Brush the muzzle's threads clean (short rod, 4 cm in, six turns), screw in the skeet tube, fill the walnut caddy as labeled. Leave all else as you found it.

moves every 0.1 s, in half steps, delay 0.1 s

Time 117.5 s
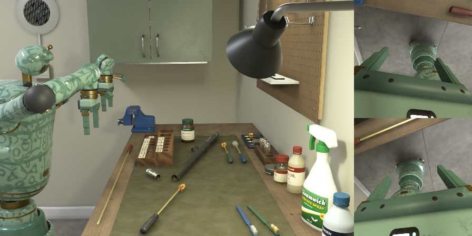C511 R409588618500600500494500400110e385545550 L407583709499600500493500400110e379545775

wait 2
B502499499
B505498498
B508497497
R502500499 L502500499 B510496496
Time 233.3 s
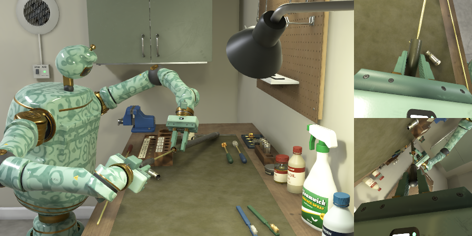C511 R471590517531511594438427529020e382579482 L492599582479578441405500533028e472539679

R500498500539516603500e496486498
R497498500537516604500
R497498500537514604500
R497498500538514601500
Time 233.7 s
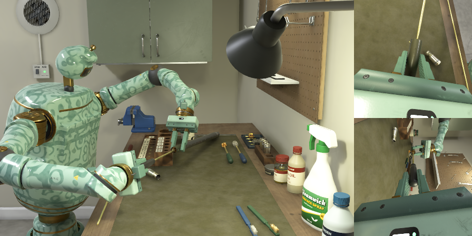C511 R471590517532511594502401511020e382577482 L492600582479578441405500533028e472539679

R500500500537514604500
R500498500537514604500
R498498501539514606500e497486500
R498498501537514604500
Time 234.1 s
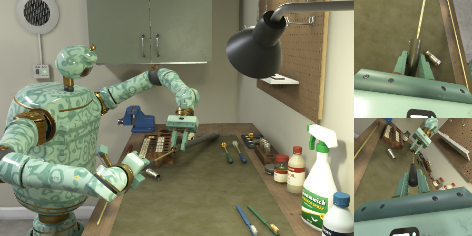C511 R471590517532511594578441481020e382575482 L492599582479578441405500533028e472539679

R497498500537514604500
R498500501539514603500
R498500501539514603500
R500496500538514601500
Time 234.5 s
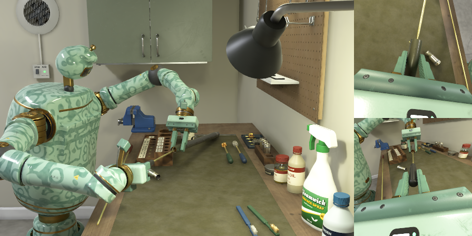C511 R471590517532511594594509467020e383574482 L492600582479578441405500533028e472539679

R500498500537514604500e498484501
R498498501539514606500
R498498501537514604500
R498498501537514604500
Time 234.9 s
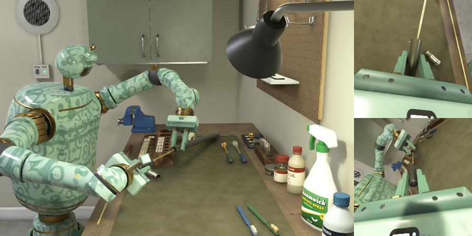C511 R471590517531511594555579472020e383571482 L492599582479578441405500533028e472539679

R500498500539514603500
R498500501539516603500
R498498501539516606500
R497498500530512580500
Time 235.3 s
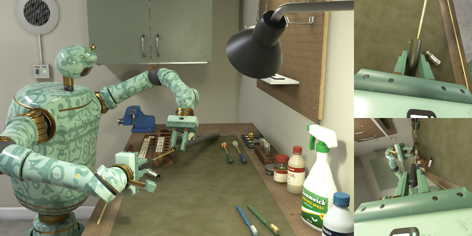C511 R471590517532511594479598496020e383570482 L492599582479578441405500533028e472539679

R499498498513506538500
hold
hold
R498498501500502500500
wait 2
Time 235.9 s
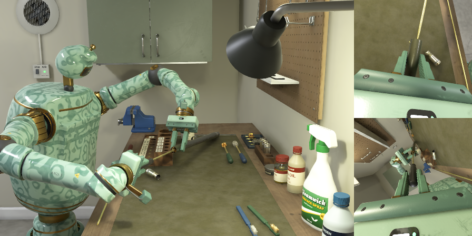C511 R471590517532511594462593502020e383570482 L492599582479578441405500533028e472539679

R497498500500502500515
hold
hold
R498498501500500500500
R498498501498498494500e501490502
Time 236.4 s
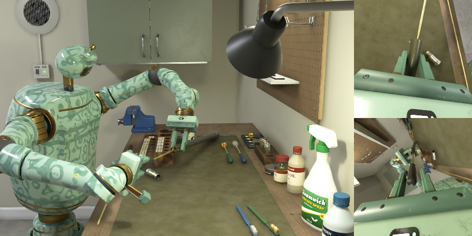C511 R471590517532511594462593502035e383570482 L492599582479578441405500533028e472539679

R498498501492498483500e503492500
R498498501485496459500
R497500500474492427500
R497498500466488408500
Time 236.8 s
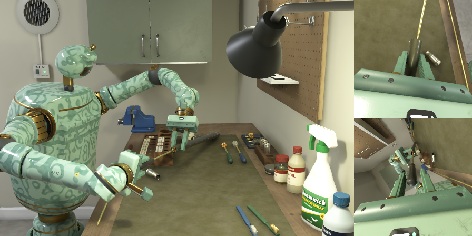C511 R471590517532511594484599494035e383570482 L492599582479578440405500533028e472539679

R498498501462488401500
R498498501462488399500
R496498501462488399500
R497500500462488399500
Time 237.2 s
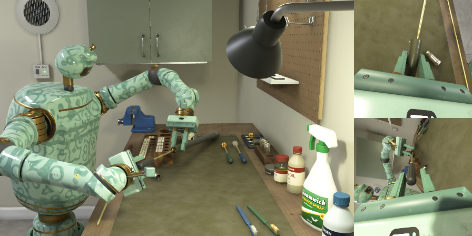C511 R471590517532511594556578472035e383572482 L492599582479578441405500533028e472539679

R498498501462488399500
R498498501462488399500e500502500
R498498501462488399500
R498498501462488401500
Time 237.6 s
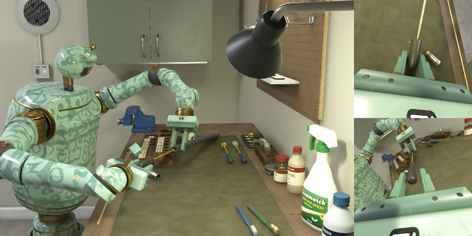C511 R471590517532511594595498468035e383573482 L492599582479578441405500533028e472539679

R496498501462488401500
R496498501462488399500
R498498501462488399500
R498498501462488399500
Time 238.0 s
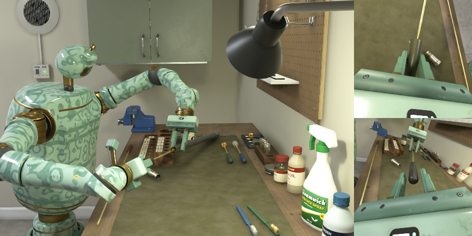C511 R471590517532511594567427486035e382576482 L492599582479578441405500533028e472539679

R497498500462488399500e502502499
R497498500462488399500
R498498501463488400500
R498498501472490421500
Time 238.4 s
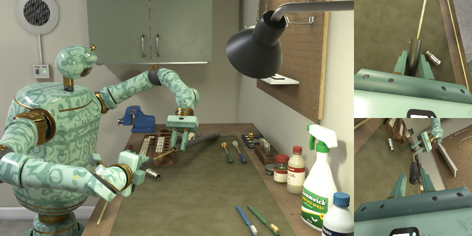C511 R471590517532512594507401510035e382577482 L492600582479578441405500533028e472539679

R498498501487496462500
hold
hold
R497498500500500500466
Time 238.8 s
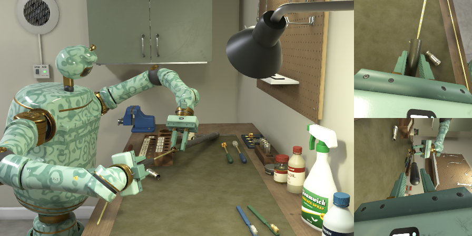C511 R471590517532511594481404518035e382577482 L492599582479578441405500533028e472539679

hold
hold
hold
R498498501508502524500
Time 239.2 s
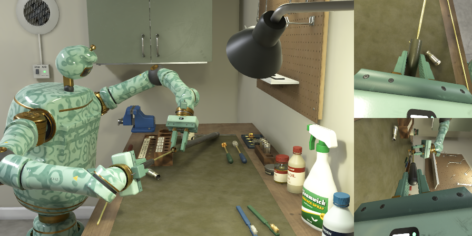C511 R471590517532511594481404518020e382577482 L492600582479578441405500533028e472539679

R498498501523508565500
R497498502535512594500
R497498502538512601500
R498498501539512603500e503486500
